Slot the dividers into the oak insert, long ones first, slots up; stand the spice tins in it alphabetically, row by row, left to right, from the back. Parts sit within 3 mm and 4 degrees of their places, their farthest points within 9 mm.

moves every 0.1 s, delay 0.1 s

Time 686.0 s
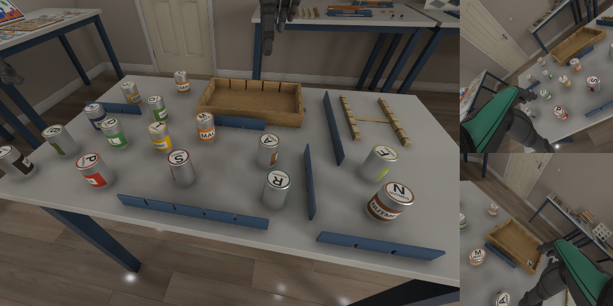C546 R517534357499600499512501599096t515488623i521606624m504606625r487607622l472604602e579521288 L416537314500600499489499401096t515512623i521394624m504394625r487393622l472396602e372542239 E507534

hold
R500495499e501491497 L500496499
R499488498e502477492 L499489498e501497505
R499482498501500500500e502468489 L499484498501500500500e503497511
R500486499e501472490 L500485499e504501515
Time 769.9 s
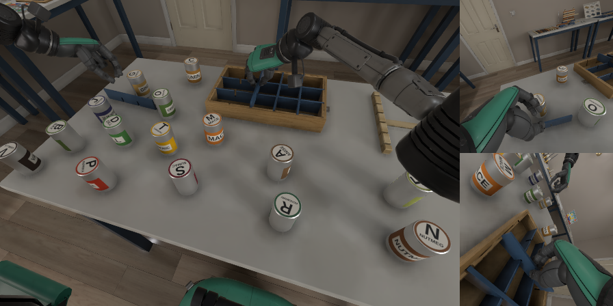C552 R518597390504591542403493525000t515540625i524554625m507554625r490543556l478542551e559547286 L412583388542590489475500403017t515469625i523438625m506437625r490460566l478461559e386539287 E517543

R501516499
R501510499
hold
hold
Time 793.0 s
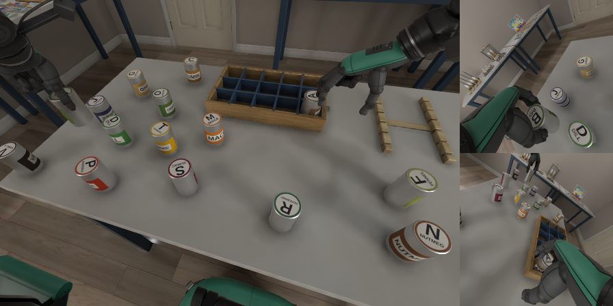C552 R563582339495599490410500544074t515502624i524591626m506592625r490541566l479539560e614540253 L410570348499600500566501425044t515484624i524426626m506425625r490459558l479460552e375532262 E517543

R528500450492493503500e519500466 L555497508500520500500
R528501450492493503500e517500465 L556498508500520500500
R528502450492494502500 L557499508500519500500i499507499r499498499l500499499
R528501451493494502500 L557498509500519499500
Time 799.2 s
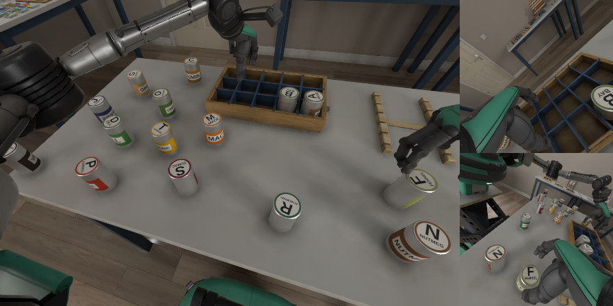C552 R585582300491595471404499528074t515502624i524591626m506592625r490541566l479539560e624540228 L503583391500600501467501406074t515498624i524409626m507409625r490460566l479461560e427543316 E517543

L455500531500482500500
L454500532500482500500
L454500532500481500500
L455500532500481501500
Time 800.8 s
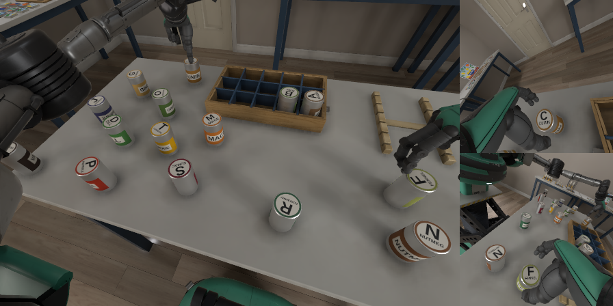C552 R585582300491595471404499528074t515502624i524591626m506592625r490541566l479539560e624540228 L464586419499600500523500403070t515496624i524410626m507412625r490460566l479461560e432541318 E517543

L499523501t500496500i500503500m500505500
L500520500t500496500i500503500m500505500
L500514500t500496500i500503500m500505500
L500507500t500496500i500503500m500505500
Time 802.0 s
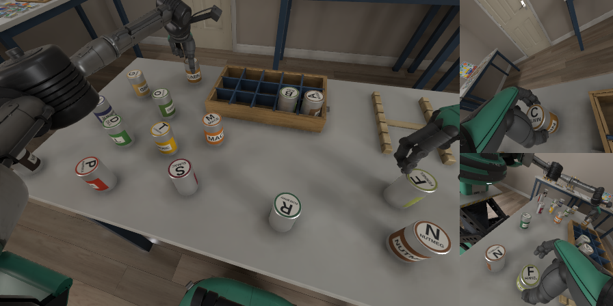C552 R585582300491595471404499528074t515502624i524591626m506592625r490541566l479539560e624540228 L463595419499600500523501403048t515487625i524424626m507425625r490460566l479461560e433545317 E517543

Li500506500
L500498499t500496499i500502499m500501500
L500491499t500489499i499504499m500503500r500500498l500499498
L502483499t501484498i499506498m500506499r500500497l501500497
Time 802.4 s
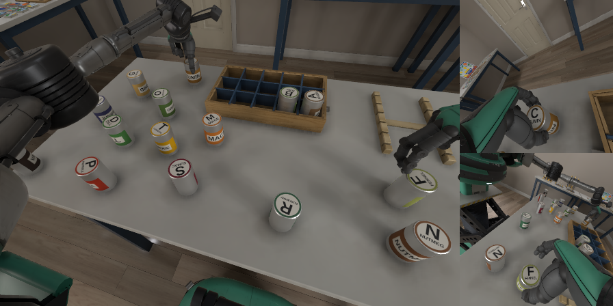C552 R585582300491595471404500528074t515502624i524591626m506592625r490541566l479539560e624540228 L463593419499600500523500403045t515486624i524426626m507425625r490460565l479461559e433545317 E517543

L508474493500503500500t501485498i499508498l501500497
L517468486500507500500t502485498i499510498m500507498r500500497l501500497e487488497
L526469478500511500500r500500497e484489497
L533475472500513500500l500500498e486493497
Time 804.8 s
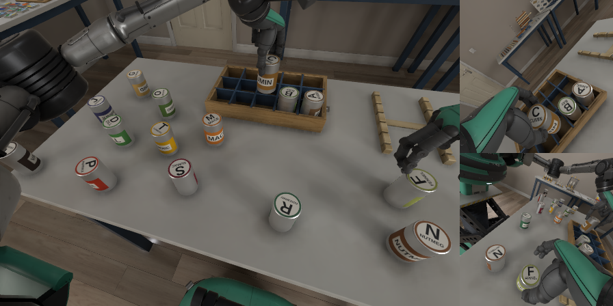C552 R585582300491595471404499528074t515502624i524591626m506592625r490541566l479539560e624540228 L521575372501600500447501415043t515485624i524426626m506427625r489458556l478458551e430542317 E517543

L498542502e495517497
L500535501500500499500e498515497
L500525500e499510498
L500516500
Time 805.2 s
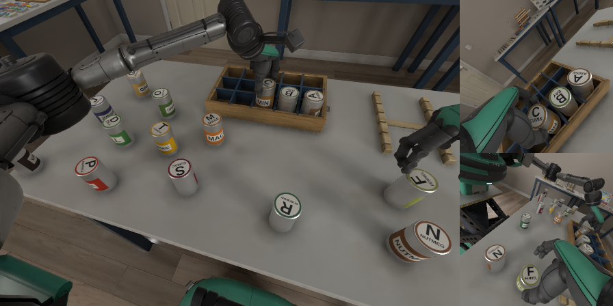C552 R585582300491595471404499528074t515502624i524591626m506592625r490541566l479539560e624540228 L521590373503600500447501415043t515485624i524426626m506427625r489458556l478458551e429548316 E517543

L500507500
hold
hold
L499500499t502488499i499507499m500503500r500499500
Lt500496500i500502500m500501500r500499500
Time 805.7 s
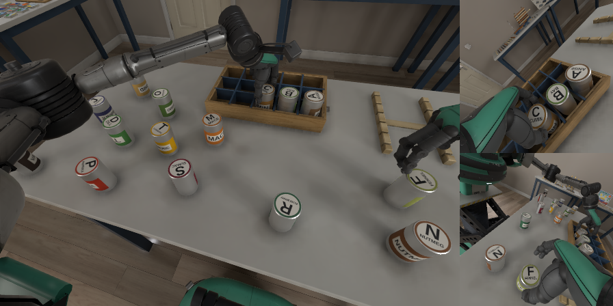C552 R585582300491595471404499528074t515502624i524591626m506592625r490541566l479539560e624540228 L521592373503600500447501415043t515485624i524426626m506427625r489458556l478458551e429549316 E517543

L500501500t500501500i500499500m500499500r500501500
L500501500t500501500i500499500r500501500
Lt500502500i500498500m500498500
L500499500t500502500i500498500m500497500
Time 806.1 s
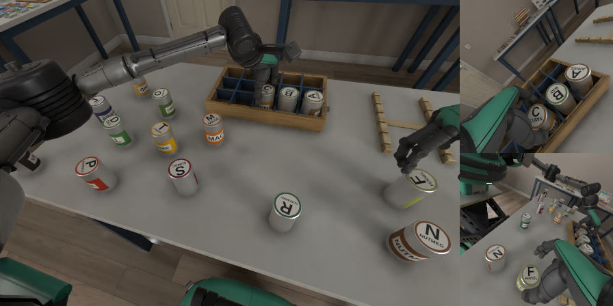C552 R585582300491595471404499528074t515502624i524591626m506592625r490541566l479539560e624540228 L521593373503600500447501415047t515487624i524424626m506426625r490458556l478458551e429549316 E517543

L500492500t500505500i500493500m500493500r500500501l500501501
L500484500t500510499i500488499m500488500r500502503
L499478499t500511500i500487500m500486501r500501506l501502505
L498476499500499500500t500506500m500490500l501501503
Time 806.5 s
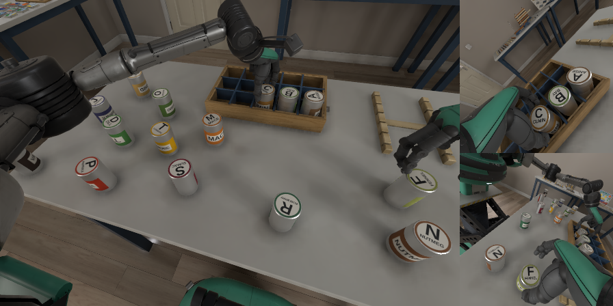C552 R585582300491595471404499528074t515502624i524591626m506592625r490541566l479539560e624540228 L521587373503600500447501415068t515496624i524413626m506414625r490460559l478460553e429547316 E517543

L492482498500497500500r500500503l501501506
L485491496500495500500r500500502
L473497493500490501500r500500502l500501504
L463500490499486501500r500500502l500500502
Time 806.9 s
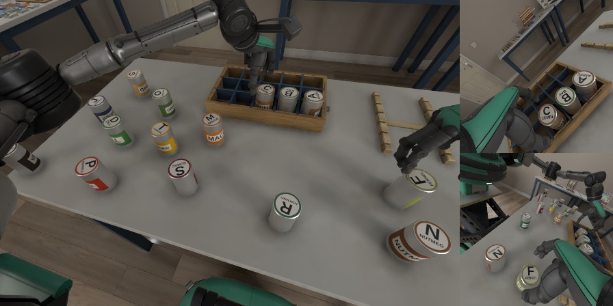C552 R585582300491595471404499528074t515502624i524591626m506592625r490541566l479539560e624540228 L514582371502600500455501411074t515498624i524409626m506409625r490459563l478461558e423545315 E517543

L456501489500483500500r500500502e467496487
L452501488500482500500r500500502
L451500487499482501500
L451500487499482501500
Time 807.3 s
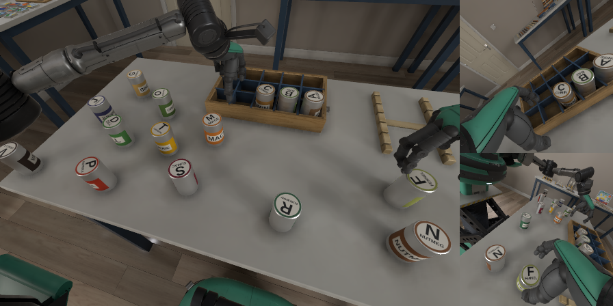C552 R585582300491595471404499528074t515502624i524591626m506592625r490541566l479539560e624540228 L494583366502600501479501402074t515498624i524409626m506409625r490460566l478461560e409544308 E517543

L452500488500481501500
L451501488499481501500
L451501487499482501500
L451500487499482501500
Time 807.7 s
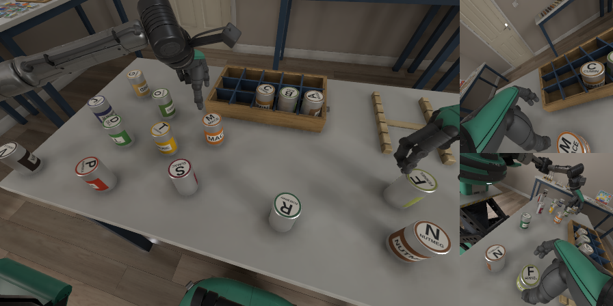C552 R585582300491595471404499528074t515502624i524591626m506592625r490541566l479539560e624540228 L474583361501600501506501400074t515498624i524409626m506409625r490460566l478461560e397543299 E517543

L451500488499481501500
L451501488499481500500
L451501488499481501500
L451501487499482501500
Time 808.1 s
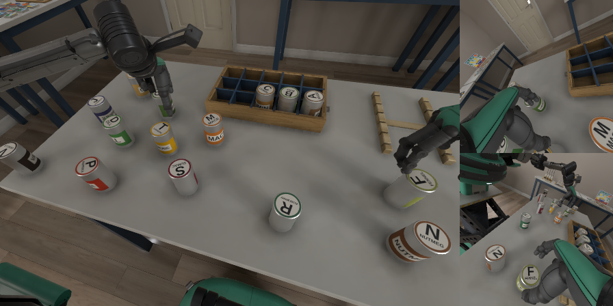C552 R585582300491595471404499528074t515502624i524591626m506592625r490541566l479539560e624540228 L453583356501600501533501406074t515498624i524409626m506409625r490460566l478461560e387540288 E517543

L451500487500482501500
L452500488500482501500
L453500488499482500500
L456500489499483500500
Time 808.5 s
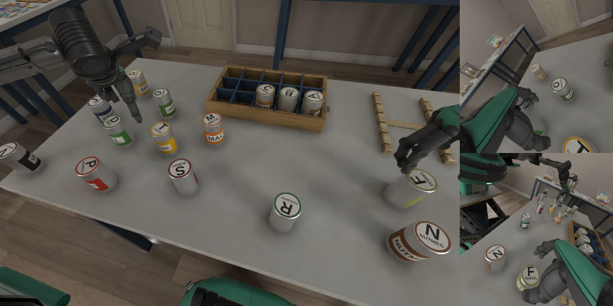C552 R585582300491595471404499528074t515502624i524591626m506592625r490541566l479539560e624540228 L432583351500600501557500418074t515498624i524409626m506409625r490460566l478461560e379536275 E517543

L466500492499487501500
L477500494499491501500
L488500497500495500500
L496500499500498500500
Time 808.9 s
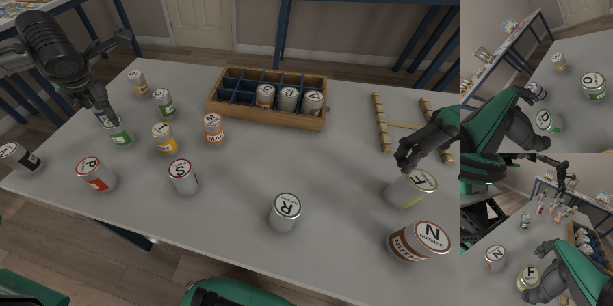C552 R585582300491595471404499528074t515502624i524591626m506592625r490541566l479539560e624540228 L421583348500600500568500427074t515498624i524409626m506409625r490460566l478461560e377533269 E517543

hold
hold
L500505500t500497500m500503500
L499512500t500495500i499503499m500505500
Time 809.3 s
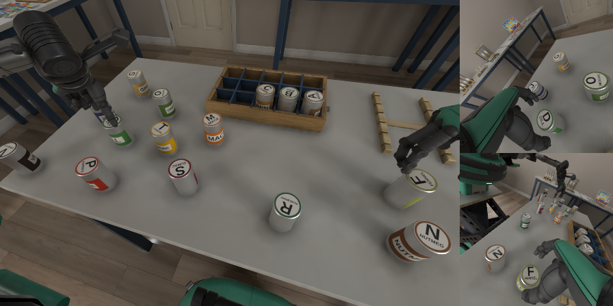C552 R585582300491595471404499528074t515502624i524591626m506592625r490541566l479539560e624540228 L421584348499600500569500427073t515497624i524409626m506409625r490460566l478461560e377534269 E517543

L499519500t500495500m500505500
L499522500t500495500i500503499m500505500
L500520500t500495500i500506500m500505500
L500514500t500496500i500506500m500505500
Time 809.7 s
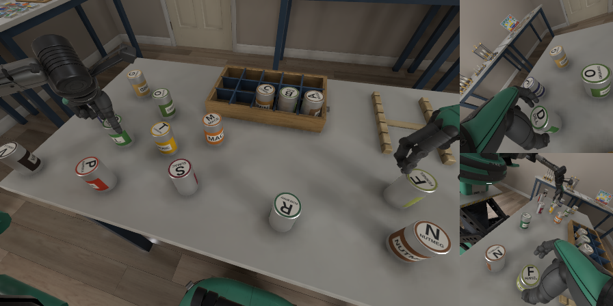C552 R585582300491595471404500528074t515502624i524591626m506592625r490541566l479539560e624540228 L421592348499600500568500427061t515491624i524414625m506416625r490460566l478461560e377534269 E517543

L500507500t500496500i500506500m500505500
Lt500496500i500505500m500505500
Lt500496500i500505500m500505500
Lt500496500i500505500m500505500
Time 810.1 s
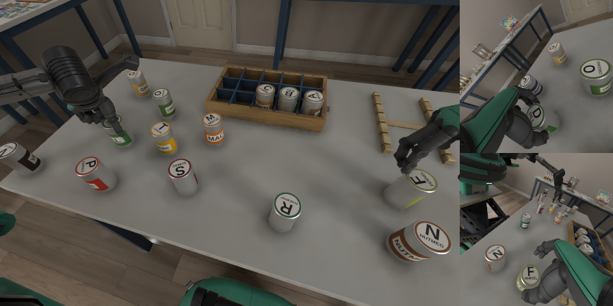C552 R585582300491595471404499528074t515502624i524591626m506592625r490541566l479539560e624540228 L421594348499600500568500427050t515486624i524421625m506422625r490460566l478461560e377534270 E517543

Lt500496500i500505500m500504500
Lt500496500i500504500m500505500
Lt500498500i500500501m500501500
Lt501492499i500502500m500502499r500500498l501500499
L500498500t501486498i499505499m500504498r500500497l501500497
L500491500t501485498i499506499m500506498
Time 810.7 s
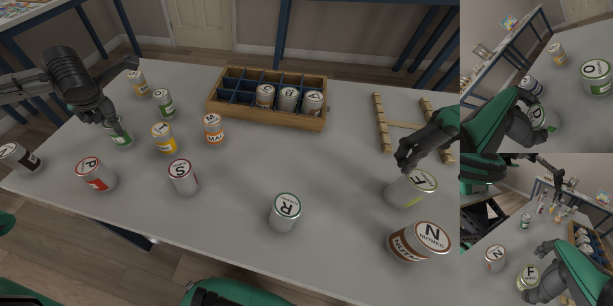C552 R585582300491595471404499528074t515502624i524591626m506592625r490541566l479539560e624540228 L421594348499600500568500427045t515484624i524424626m506425625r490460565l479461559e377534270 E517543

L502483501500501500500t501485498i499508499m500508499r500500497l501500497
L511477503500504500500r500500497
L523474507500508500500l501500498
L536479512500513500500t500486498m500508498r500500497l500500498
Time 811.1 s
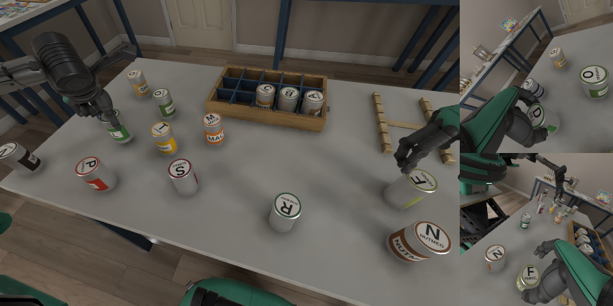C552 R585582300491595471404500528074t515502624i524591626m506592625r490541566l479539560e624540228 L424587349499600500566500424043t515483624i523424625m506425626r490460561l479461556e378535272 E517543

R500500500 L546485516500516500500
L550488517500518500500r500499497l500500498e518508535
L550488517500518500500e519505533
L550488517501518500500m500506498r500499498l500499498e521504532
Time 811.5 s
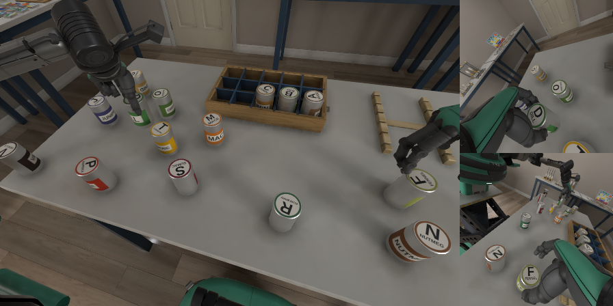C552 R585582300491595471404500528074t515502624i524591626m506592625r490541566l479539560e624540228 L443580355499600500546500411043t515483624i524424626m506427625r490459558l479460553e385538286 E517543

L551489516501518500500
L550489516500518500500
L550488517500518499500i499509498m500503499r500499499l500499499
L550488517501518499500
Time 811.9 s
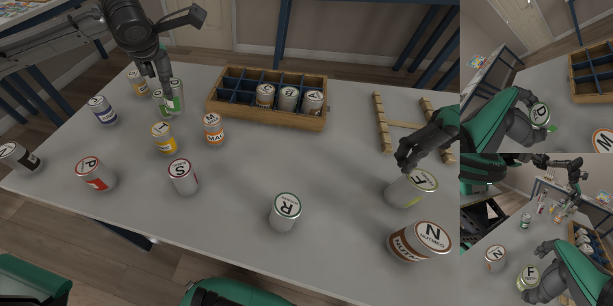C552 R585582300491595471404500528074t515502624i524591626m506592625r490541566l479539560e624540228 L465576362499600499521500402041t514482624i524424626m506429624r490459557l478460552e397540299 E517543

L550488516501518499500
L550488516501518499500t503485497i499511498m500503500r499499499l500499500
L550488516500517499500e533496521
L549489516500517500500e534494519
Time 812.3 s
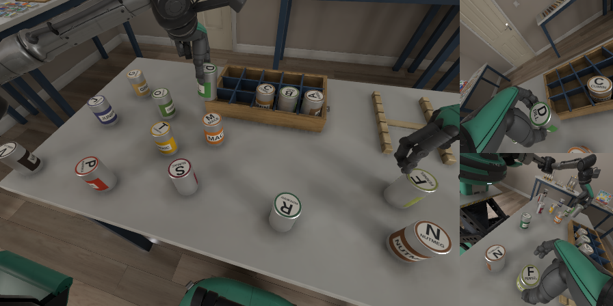C552 R585582300491595471404500528074t515502624i524591626m506592625r490541566l479539560e624539228 L486571370500600500494500400040t514481624i524424625m506430624r490458556l478458551e411540310 E517543

L545489515501516500500
L535492512501513499500
L524494508501509499500
L512497504
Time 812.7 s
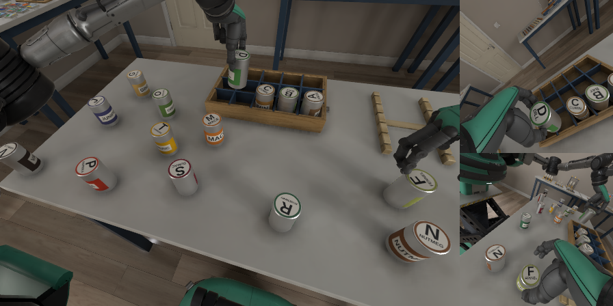C552 R585582300491595471404500528074t515502624i524591626m506592625r490541566l479539560e624540228 L504568375499600500473500404039t515481624i524424625m506430625r490457556l478458551e423539315 E517543

L503498501
hold
hold
hold
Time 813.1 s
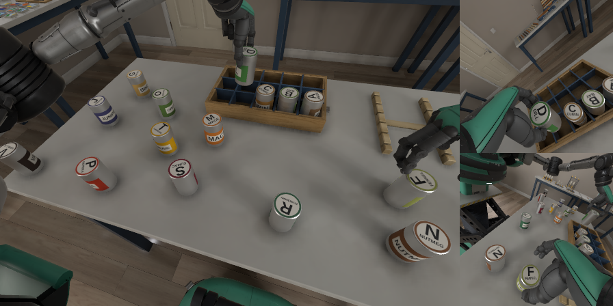C552 R585582300491595471404500528074t515502624i524591626m506592625r490541566l479539560e624540228 L506567376500600501471501404039t515481624i524424625m506430625r490457556l478458551e424539315 E517543

hold
R500506500t500505500i500496500m500495500 L497500501499500497500
R500512500 L494502502498500494500
R499519500t500505500i500496500m500495500 L492509503498500493500
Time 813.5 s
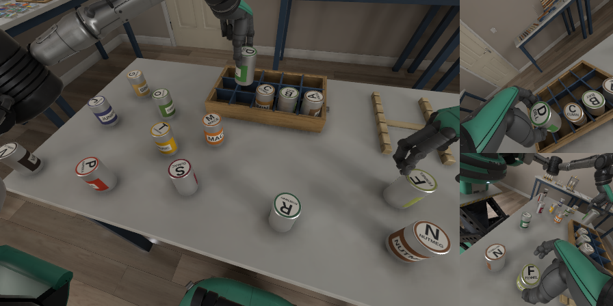C552 R585585300491595471404499528067t515506624i524588626m506588625r490541566l479539560e624540228 L505568377504600499471500404039t515481624i524424625m506430625r490457556l478458551e422540315 E517543

R499523500t500505500i500496500m500495500 L493518503498500493500
R500521500i500496500m500495500 L496532501
R500515500t500504500i500496500m500495500 L499542500
R500507500t500504500i500496500m500495500 L500542500e496513496
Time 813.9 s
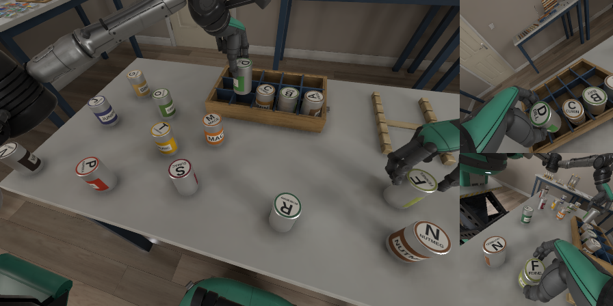C552 R585593300491595471404499528057t515510624i524583626m506582626r490541566l479539560e624543228 L503580377510599497471500404039t515481624i524424625m506430625r490457556l478458551e418546312 E517543

Rt500504500i500495500m500495500 L500536500e497510497
Rt500504500i500495500m500495500 L499525500
Rt500504500i500495500m500495500 L499517499
Rt500504500i500495500m500495500 L500506500
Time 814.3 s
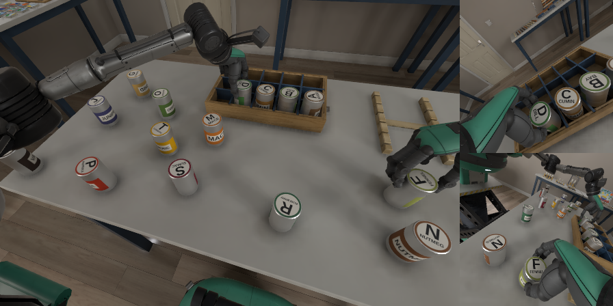C552 R585594300491595471404499528047t515515624i524577626m506577626r490541566l479539560e624543228 L503592377510599497471500404039t515481624i524424625m506430625r490457556l478458551e417549311 E517543

R500500499t500499500i500494500m500499500
Ri500494500
Rt500505500i500499500m500497499
Rt500512498i499498499m500494498r500500498l500500498 Lt502489499i499509499m500502500
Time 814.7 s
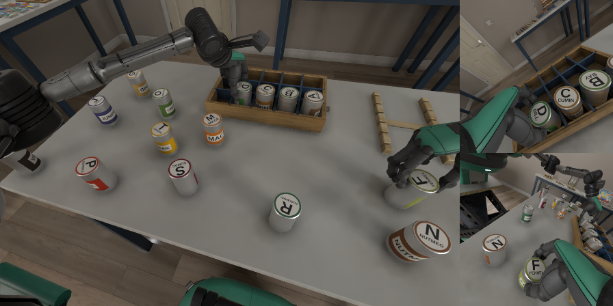C552 R585594300491595471404499528046t515513625i524574626m506575626r490541566l479539560e624543228 L503592377510599497471500404039t515481624i524424625m506430625r490457556l478458551e417550311 E517543

Rt501518498i499495499m500493498r500500497l501500497 Lt501496500i500503500m500501500
R500498500t501516498i499493499m500493498 L499501500t500501500i500499500m500499500
R499491500i499492499m500491498r500500497l501501497 Lt500501500i500499500
R498483502500501500500r500500497 L500501500t500502500i500498500m500498500
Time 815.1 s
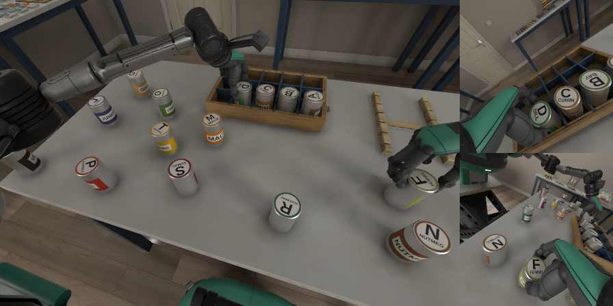C552 R585593300491595471404499528044t515516624i524574626m506575625r490541563l479540556e624543228 L503593377510599497471500404042t515483624i524422625m506429625r490457556l478458551e417550311 E517543

R491476508500503500500l500500498 Lt500502500i500498500m500497500
R481474516500506500500r500500497l500500498e498492512 L500498500t500505500i500495500m500492500r500501501l500501501
R470479525500509500500e496493519 L500492500t500510500i500490500m500486500r500501502l500500503
R463485531500512500500r500501497l500501498e493497525 L499485500t500513500i500487500m500483500r500500505l500501504
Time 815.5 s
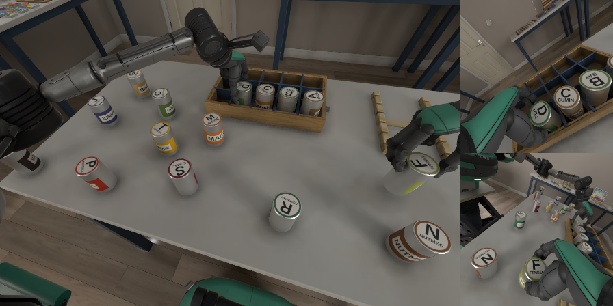C552 R577583306489595472407500536043t515516625i524574626m506574625r490541559l479540554e623540233 L503591377510599497471500404055t515488625i524417626m506421625r490458557l477458552e417549312 E517543

R460488534500513500500e491498527 L499478500i500492500r500501504l501502506
R460488534501513501500e490497527 L497475501r500501507
R460488534501513501500r500501498l500501498e488496529 L492482502500500501500l501500502
R460488534501513501500e486495530 L484491504500499502500r500501504l501500502
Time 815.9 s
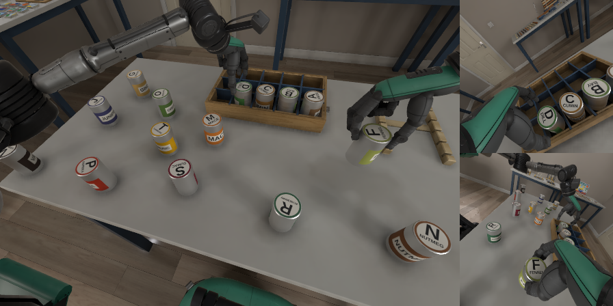C552 R560578321484595474415500553043t515516625i524574626m506574625r490542557l478541552e619539245 L501583378510600497471500404074t515498624i524409626m506409625r490459564l478460558e416546312 E517543

R459488535501514500500 L472497508501497504500r500500502
R459488534501514500500 L461500512502496505500
R459487534501513501500 L453500514502496506500l500501501
R459488534501513501500e477490530 L450500515501496507500
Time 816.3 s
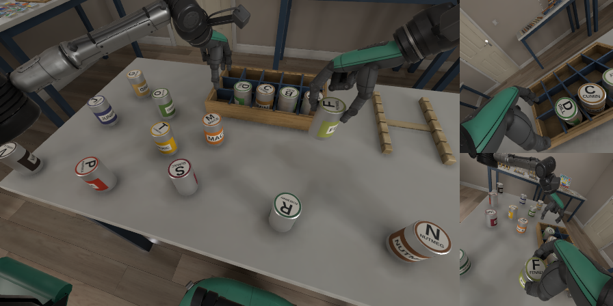C552 R543574336479595477427500568043t515516625i524574626m506574625r490542556l478542551e611536258 L486582382503600500476501403075t515498624i524409626m506409625r490460566l479461559e410545308 E517543

R460488534501513500500e475487529 L449500515501495508500
R460488534501513500500e472487528 L450499515502495508500e484493490
R460489534500513500500e468488528 L450500515502495507500e485493490
R459490534501514501500e465487527 L450499515501495507500
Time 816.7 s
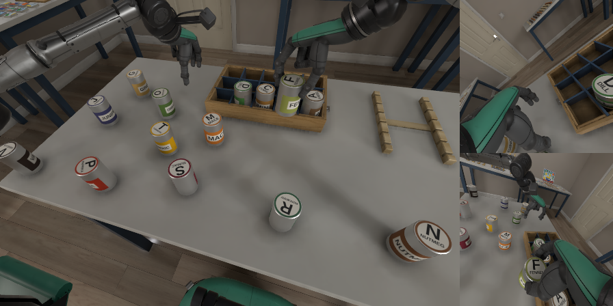C552 R526569350476595481441501581043t515516625i524574626m506574625r490542556l478542551e599531270 L464582389492600502483501401075t515498624i524409626m506409625r490459566l478461560e403543304 E517543

R459493535501514501500e462489525 L449500515501495507500
R459495535501513500500e458491524 L450499515501495507500
R459498535500513500500e453491522 L450501515501496508500
R459498535501514500500e449493520 L450500516501496508500
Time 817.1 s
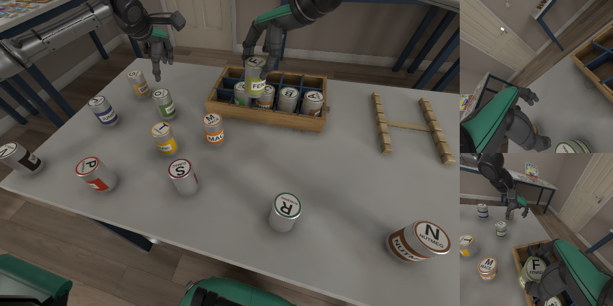C552 R508567365472595486457501591043t515516625i524574626m506574625r490542556l478542551e581527281 L442583396481598502490500401075t515498624i524409626m506409625r490459566l478461560e399541301 E517543

R460498534501514500500e444495517 L452499515501495507500
R463499531501513500500 L455500513501495507500
R471499525501510500500 L464500510501497506500
R480500518501507499500 L475500507500498504500
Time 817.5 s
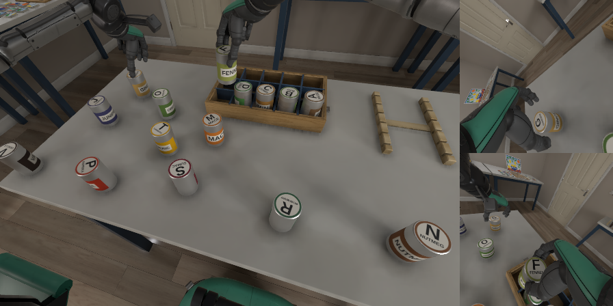C552 R493566378471595492474500597043t515516625i524574626m506574625r490542556l478542551e558526286 L423583402472596501496500400075t515498624i524409626m506409625r490459566l478461560e398541300 E517543

R491500510 L488499504
hold
R502499501500501500500
hold
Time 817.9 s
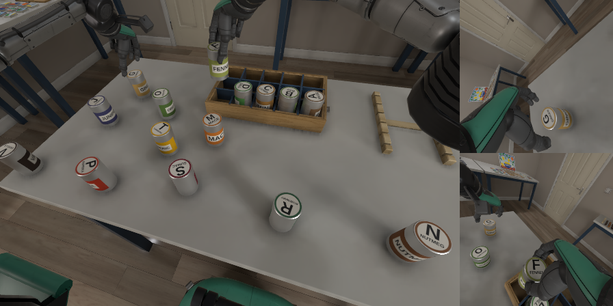C552 R490566381471596493477500597043t515516625i524574626m506574625r490542556l478542551e551527286 L420583403470596501496500400075t515498624i524409626m506409625r490459566l478461560e398541300 E517543

hold
R500509499 L500506500t500498500i500502500m501503500
R501520498 L500513500t500495500i500504500m501505500
R501534498500500499500 L500520500i500504500m500505500
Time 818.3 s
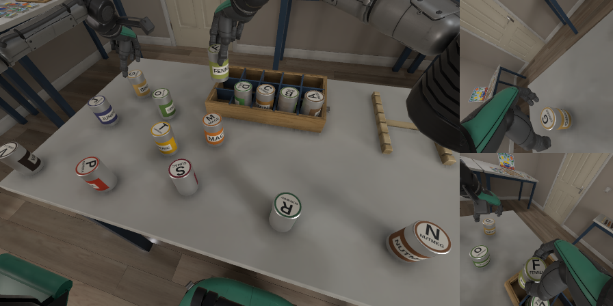C552 R490570381471596493477500597043t515516625i524574626m506574625r490542556l478542551e552529287 L420585403470595501496500400071t515496624i524411626m507411625r490459566l478461560e398542300 E517543

R502543499500501499500 L500523500t500496500i500504500m500505500
R501543499 L500521499t500496500i500504500m500505500
R500537499 L500515499t500496500i500504500m500505500
R500525499 L500507499t500496500i500505500m500505500
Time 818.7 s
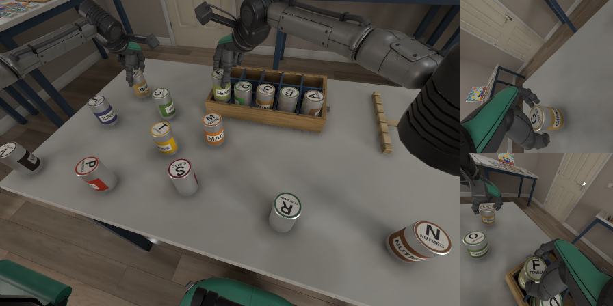C552 R491588380472596493478500598043t515516625i524574626m506574625r490542556l478542551e553537287 L420594403470595501497500400060t515491624i524416626m506418625r490459566l478461560e398544300 E517543

R500516499 Lt500496500i500505500m500505500
R501507500 Lt500496500i500505500m500505500
Lt500496500i500505500m500505500
R500500499 Lt500496500i500505500m500505500
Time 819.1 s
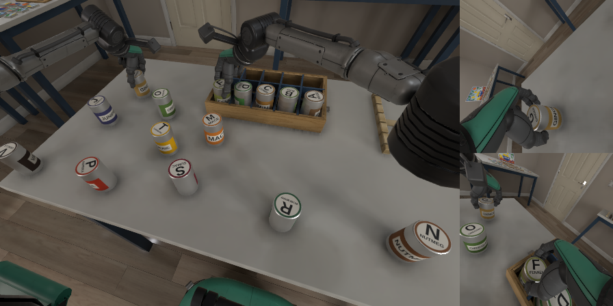C552 R491592381472596494478500598043t516516625i524574626m506574625r490542556l478542551e553539287 L420594403470595501496500400049t515487624i524422626m506423625r490459566l478461560e398544300 E517543

Lt500496500i500506500m500505500
Lt500501500i500506500m500499500
R500500500 Lt500498500i499501500m500501500
Lt501491499i499502499m500503499r500500499l501500499
